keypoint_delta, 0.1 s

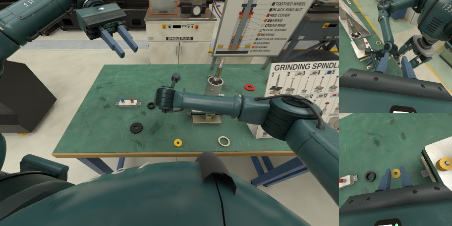R 10 431 432, 10 73 67, 99 -1 -14, 25. L -114 161 359, 64 53 -56, -66 0 -75, 34. Base. Head 15 50. Camera 502, 0 77 64, 100 0 0

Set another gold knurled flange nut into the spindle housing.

R522455483485500496475500507 L500500500501500500501500500 B500500500
